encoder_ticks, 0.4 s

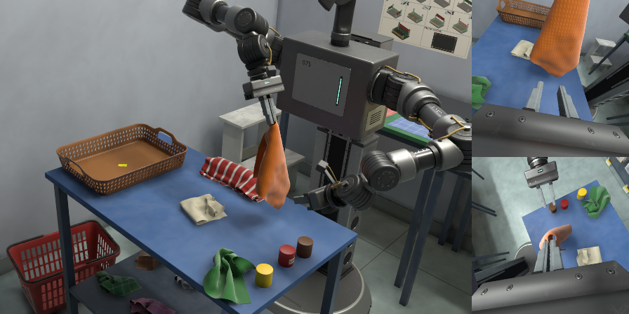R joints 121 13 -94 106 -53 20 -60, 461 62 333, 6 48 -87, 98 -21 -4, 2. L joints 93 56 -105 97 -40 47 47, 502 233 164, -16 -83 -54, -98 18 0, 29. Torso joints 703. Base. Camera 1591 918 947, -67 -58 -47, -68 73 7
3423,2193,976,3256,1441,2279,1363,2,3101,2686,856,3147,1595,2582,2579,29,703,0,0,2048

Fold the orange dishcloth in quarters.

3432,2197,961,3256,1456,2288,1208,0,3088,2623,845,3087,1595,2664,2523,29,703,0,0,2048
